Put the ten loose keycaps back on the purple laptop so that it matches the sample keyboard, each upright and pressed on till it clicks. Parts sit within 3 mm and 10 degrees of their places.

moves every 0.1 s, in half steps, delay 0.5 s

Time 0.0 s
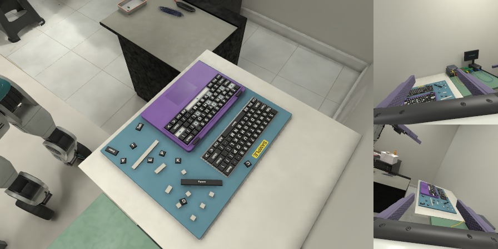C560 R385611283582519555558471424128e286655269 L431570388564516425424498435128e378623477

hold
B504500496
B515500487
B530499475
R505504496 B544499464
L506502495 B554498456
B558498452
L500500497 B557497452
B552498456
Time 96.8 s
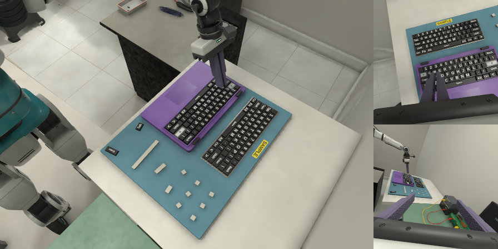C560 R398611241593519532536471411128e300655254 L526660381524594477429500430006e447593438

L415500444500532503500
L413500443498532501500
L412500444498534501500
L413500446500534503500
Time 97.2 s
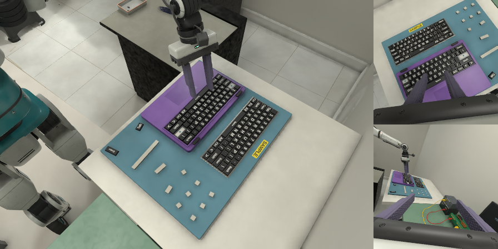C560 R399611241593519532536471411128e300655254 L507656369517594472413501451051e444592441

L413500446501532502500
L413500446501532502500
L413504446501532502500
L416508446498532501500e525510471
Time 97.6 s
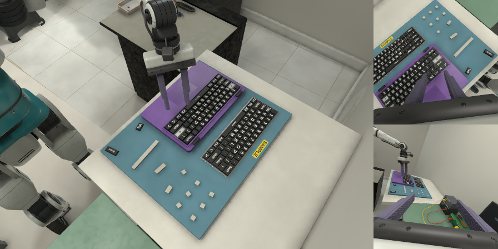C560 R399611241593519532536471411128e300655254 L490656358510595469404501472051e443591442

L414514447498532501500
L414520447500534500500
L420532450501534502500
L429538458501532502500
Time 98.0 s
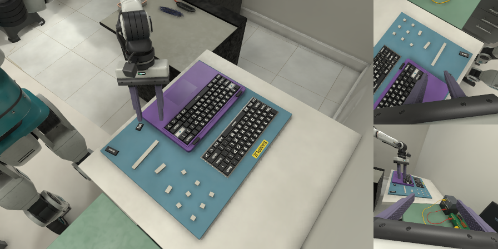C560 R399611241593519532536471411128e300655254 L469656345501595469400500499051e446593439

L446540468500530500500
L463538479498526501500
L481526490498516501500
L492514497500508500500
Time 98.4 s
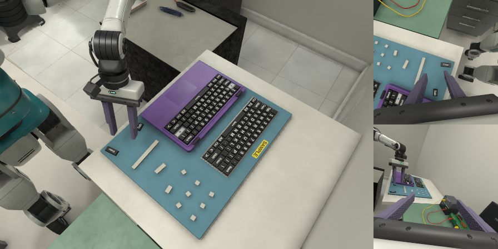C560 R398611241593519532536471411128e300655254 L450660333493595470403500524051e453597430

L496506498
hold
hold
L502506499500498500500
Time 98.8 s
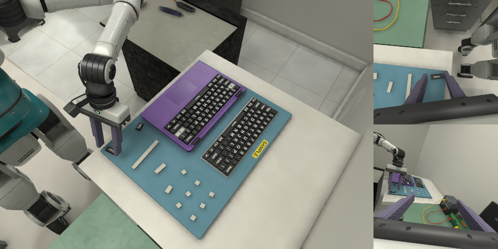C560 R398611241593519532536471411128e300655254 L440668327487595472409500542051e457603421

L502512499
L500514500500498500500
L501512502
L501508502
L500504500
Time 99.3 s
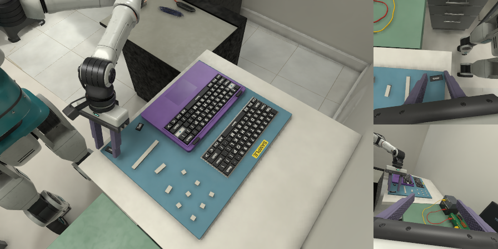C560 R399611241593519532536471411128e300655254 L439670327486595473411500546051e457604420

hold
hold
L500500500500500500487
hold
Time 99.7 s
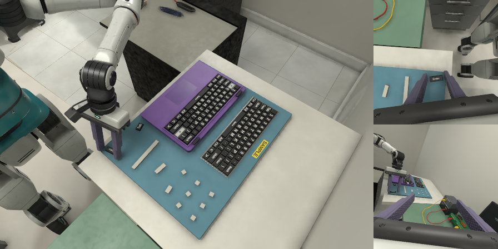C560 R399611241593519532536471411128e300655254 L439672326486595473410500545051e457605420

hold
hold
hold
hold
L500476500500498500500
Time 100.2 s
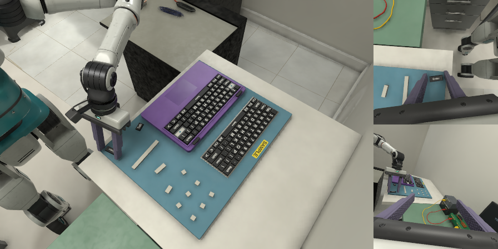C560 R399611241593519532536471411128e300655254 L439673326486595473410500544051e457605420

L504454502500494500500
L513450502500484500500
L522454504500476500500
L535464507500470500500
L546474510500466500500
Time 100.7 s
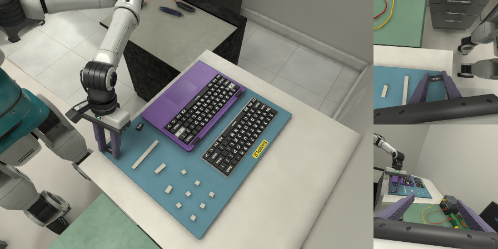C560 R399611241593519532536471411128e300655254 L439673326486595473410500544040e457605420

L551486514500464500500
L557492514500464500500
L559496513500464500500e493486514
L558500516500464500500
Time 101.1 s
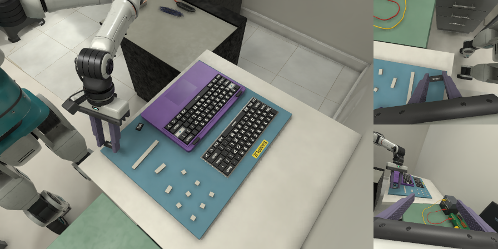C560 R399611241593519532536471411128e300655254 L442663327489595471406500534040e457602421

L558500516500464500500
L557502517500466500500
L557500514502466499500
L558500516500464497500
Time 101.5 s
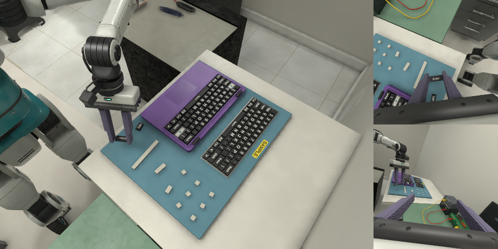C560 R399611241593519532536471411128e300655254 L451659329496595469401500512040e455599426

L558500516499464498500
L557502517500464500500
L557506517500464500500
L556510515502464499500
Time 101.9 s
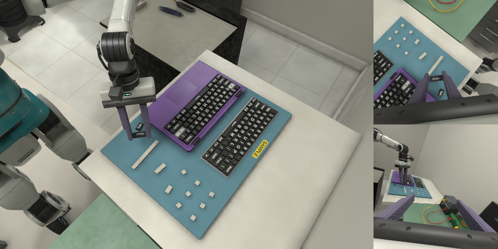C560 R399611241593519532536471411128e300655254 L466659333505595469402499481040e454597428

L554514517502464499500
L547518515500466500500
L537522513499468498500
L528522508500472497500
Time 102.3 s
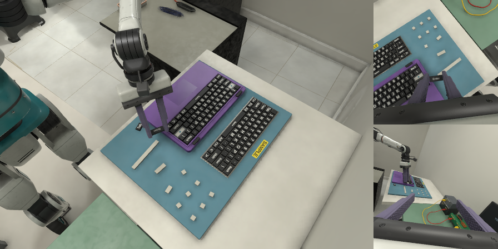C560 R398611241593519532536471411128e300655254 L478659337513595472411499455040e453597429

L515516505502482499500
L507510502500492500500
hold
hold
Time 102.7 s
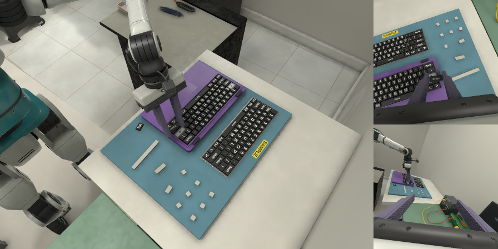C560 R399611241593519532536471411128e300655254 L490662340520595477426499433040e454598427

L500500500
hold
hold
L498504501
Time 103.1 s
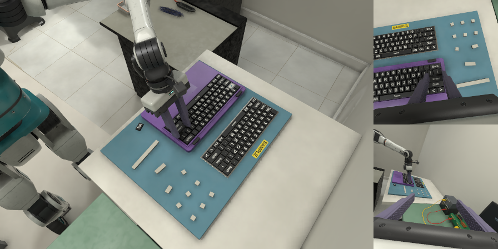C560 R399611241593519532536471411128e300655254 L494666341524595480436500423040e455600426

L498506501
L500508500
L500508500
hold
L499502498500498500506
hold
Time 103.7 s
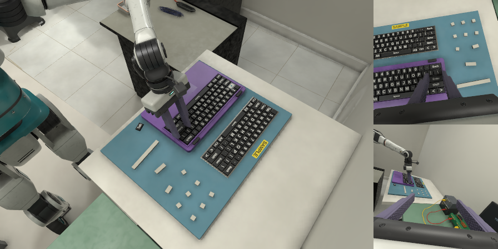C560 R399611241593519532536471411128e300655254 L494666341524595480436500423040e455600426

L500500500
hold
hold
hold
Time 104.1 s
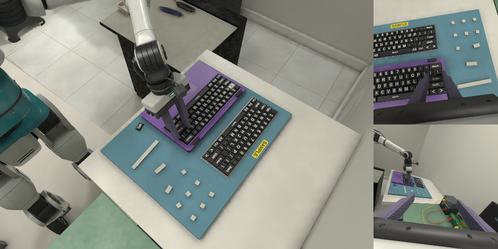C560 R399611241593519532536471411128e300655254 L494668341524595480437500423040e455600426

L502494499
L502490499500500500460
L502494499500502500460
L502498499500502500460
hold
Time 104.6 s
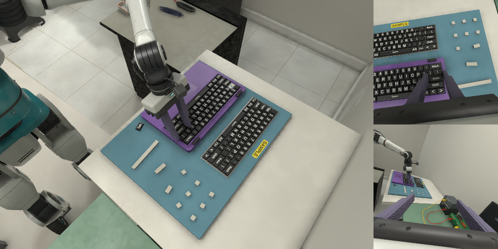C560 R399611241593519532536471411128e300655254 L494668341524595480437500422046e455600426

L500500500500500500461
hold
hold
hold
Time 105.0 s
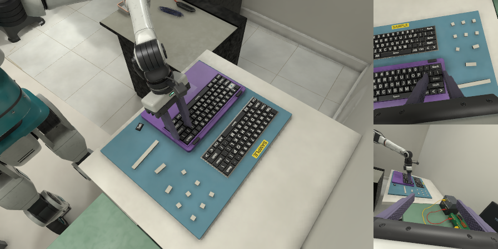C560 R399611241593519532536471411128e300655254 L494666341524595480437500423046e455600426

hold
L500504500
L502508499
L502510499
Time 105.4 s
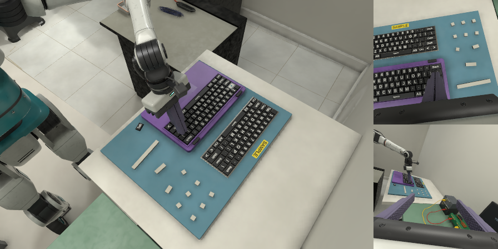C560 R399611241593519532536471411128e300655254 L494666341524595480436500423001e455600426

L502512499
L500514500
L500518500
hold
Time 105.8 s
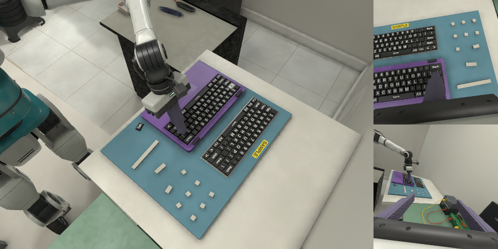C560 R399611241593519532536471411128e300655254 L494667341524595480436500423000e455600426

hold
L500502500
L497488500501506502527
L492474499500516500500
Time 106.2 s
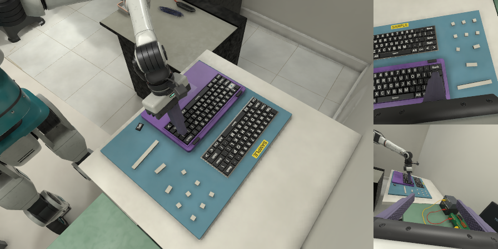C560 R398611241593519532536471411128e300655254 L494668341524595480436500423000e455601426

L484466500499524498500
L476474503499530498500
L468484506500534500500
L463490506500536500500
L460494506498536501500
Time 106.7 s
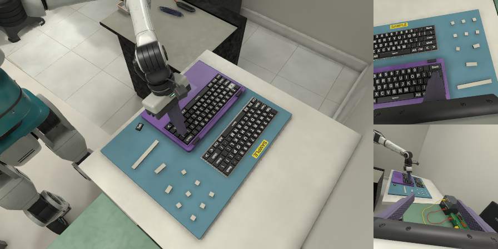C560 R399612241593519532536471411128e300655254 L494667341523595480435500424000e455600426

L458498507498536501500
L460500508500536500500
L460500508500536500500
L458500507498536501500
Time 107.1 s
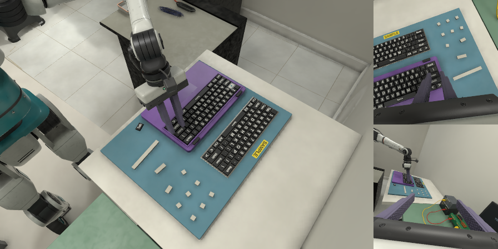C560 R399611241593519532536471411128e300655254 L489661342519595475420500440027e453598430

L458500507498536501500
L457500508500534500500
L458502510500534500500
L460504508498536501500
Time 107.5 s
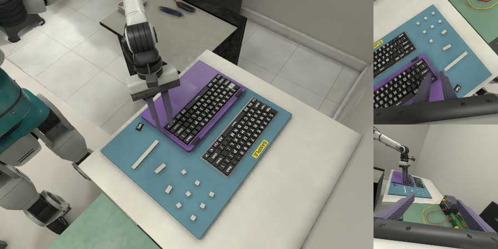C560 R399611241593519532536471411128e300655254 L480661343512595470407500464027e449596435

L460510508498536501500
L463514509498536501500
L470520508500536500500
L476526505500534500500
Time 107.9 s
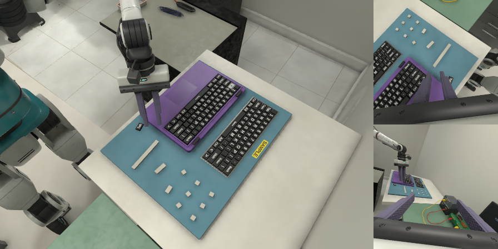C560 R399611241593519532536471411128e300655254 L471661345504595468400500490027e447594438

L484530503501528502500
L491528502501520502500
L496520501500510500500
L498510501
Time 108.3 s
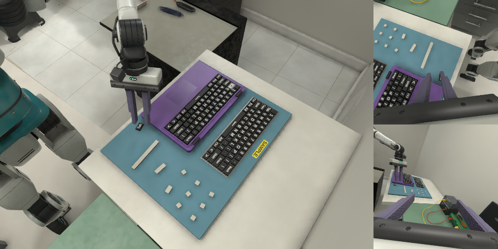C560 R399611241593519532536471411128e300655254 L462662347494594467402500518027e444593441

L500504500500500500500
hold
hold
hold
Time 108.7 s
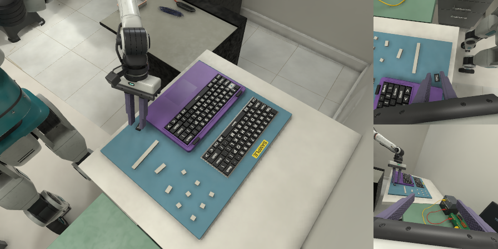C560 R399611241593519532536471411128e300655254 L459668348487594469408500538027e445595439

L501506502
L501512502
L500514500
L500512500
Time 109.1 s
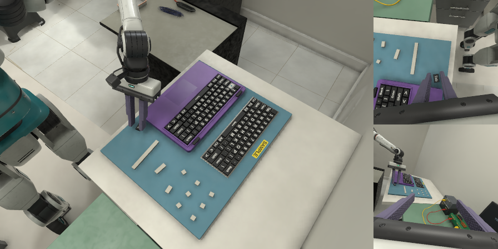C560 R399611241593519532536471411128e300655254 L458670348487594469408500539027e446595439

L500508500
hold
hold
L500500500500500500487
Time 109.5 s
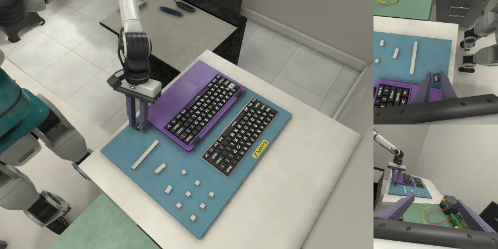C560 R399611241593519532536471411128e300655254 L459672348487594469408500539027e446596439

hold
hold
hold
hold
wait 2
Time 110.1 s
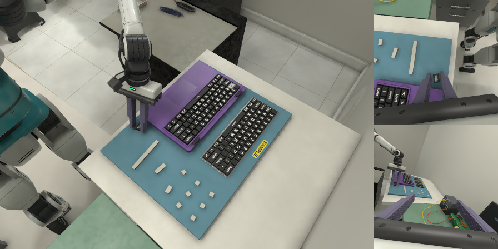C560 R399611241593519532536471411128e300655254 L459673348487594469408500539027e446596439

hold
L500472500500496500500
L503446500500492500500
L508440503500484500500
L515446505500476500500
L525458510500468500500
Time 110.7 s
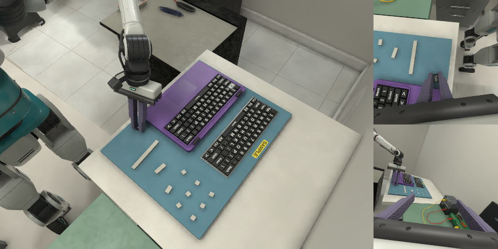C560 R399611241593519532536471411128e300655254 L459673348487594469408500539016e446596439

L533470514500464500500
L537484515498462501500
L540490516500462500500
L541496517500462500500
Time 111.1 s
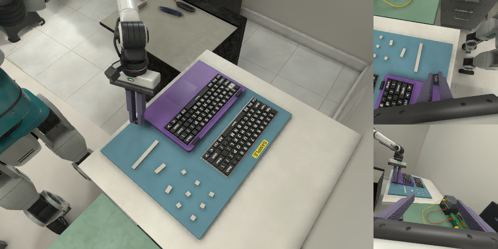C560 R398611241593519532536471411128e300655254 L460663348490594468405500531016e444594441

L543500519500464500500
L541500520500464500500
L541500520502462499500
L540500518502462499500
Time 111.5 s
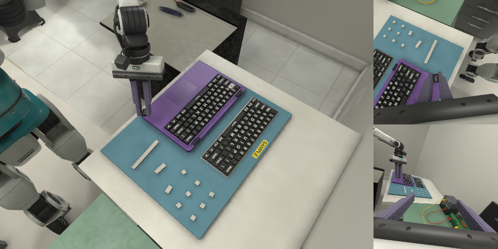C560 R398611241593519532536471411128e300655254 L466657351497594466400500507016e441591444

L540502518500462500500
L540500521500462500500
L540500521500462500500
L541500520500464497500
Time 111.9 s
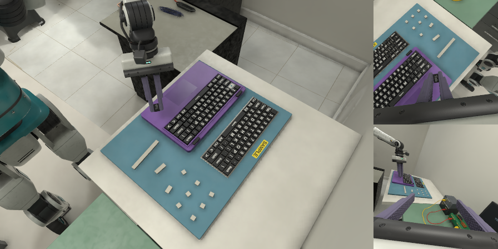C560 R399611241593519532536471411128e300655254 L476656355508594467403500475016e440589445

L540500518500464497500
L538500520500462500500
L538500520500462500500
L540500521500462500500
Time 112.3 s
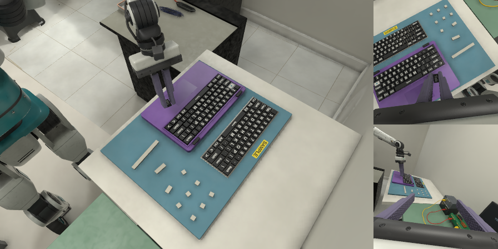C560 R399611241593519532536471411128e300655254 L485656360517594471414500449016e439589446

L540500521500462500500
L540500521502464499500
L538500520502464499500
L540500521500462500500
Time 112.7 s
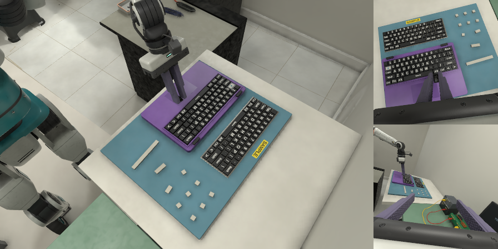C560 R399611241593519532536471411128e300655254 L493656364524594477432500426016e440590445

L538500523500462500500e517502486
L538498523502462499500e518500484
L537500521502464499500
L537500521500464500500
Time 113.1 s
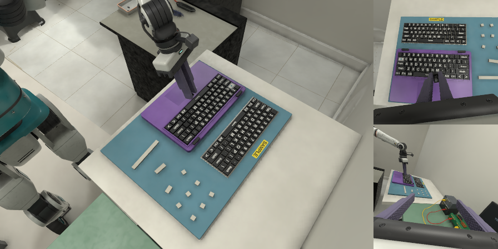C560 R399611241593519532536471411128e300655254 L501657368529594484452500412016e442591443

L537500521500462500500
L538500523500462497500
L537500521500464497500
L535500522502462499500
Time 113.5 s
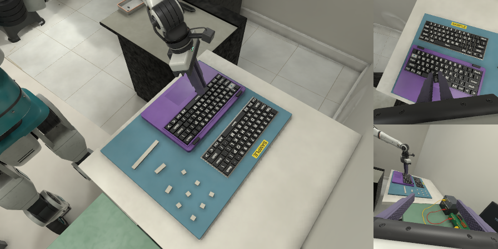C560 R399611241593519532536471411128e300655254 L509656373532594493480500402016e445592440

L535500522500462500500
L537500521500464500500
L537502521502464499500
L535506520502462499500
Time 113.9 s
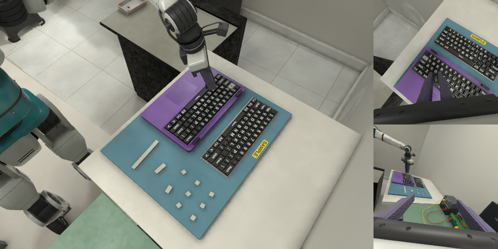C560 R399611241593519532536471411128e300655254 L519657378533594504512500401016e449594435

L534512521500462500500
L531518521500462500500
L530524519502464499500
L523530514502466499500
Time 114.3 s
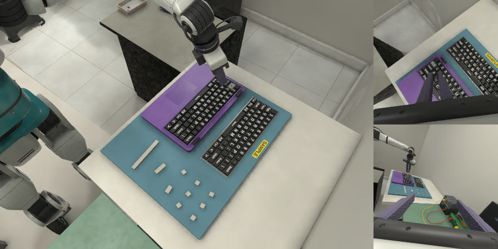C560 R399611241593519532536471411128e300655254 L527657383531594513539500408016e453596429

L515532511502470499500
L508524506500482497500
L504512502500492497500
hold
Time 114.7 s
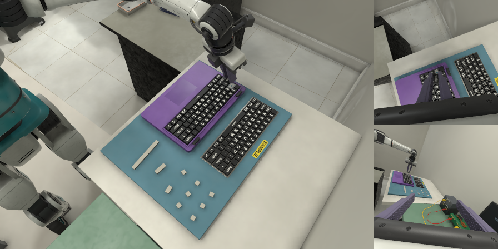C560 R399611241593519532536471411128e300655254 L534660388525595521564500423016e458598421

hold
hold
L501504502
L500508500
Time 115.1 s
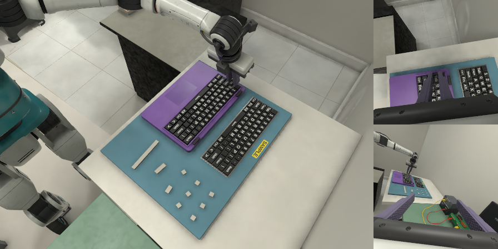C560 R399611241593519532536471411128e300655254 L537666390521594526577500436016e460601415

L500508500
L500506500
L498504501
L498502501498500501506
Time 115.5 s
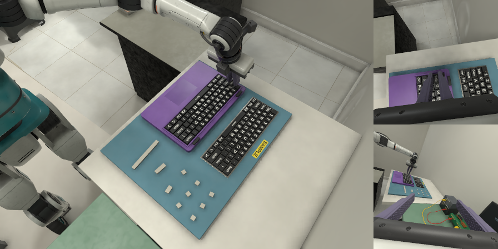C560 R399611241593519532536471411128e300655254 L537666389522594526577500436016e460601414

L500502500
hold
hold
hold
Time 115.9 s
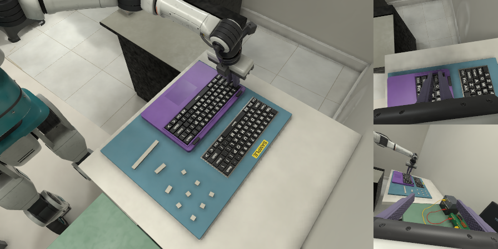C560 R399611241593519532536471411128e300655254 L537667390522594526577500436016e460601414

hold
hold
hold
L501494502
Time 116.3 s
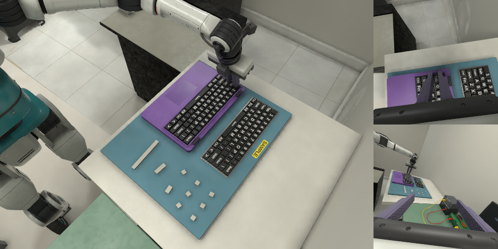C560 R399611241593519532536471411128e300655254 L537668390521594525577500436019e460602414

L501490502500500500478
L501492502
hold
hold
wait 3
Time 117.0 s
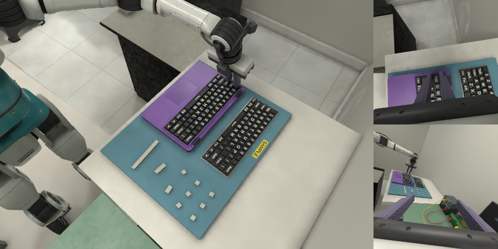C560 R399611241593519532536471411128e300655254 L537667390521594525577500436022e460601414

L500504500
L501508502
L501512502
L500512500
L500514500
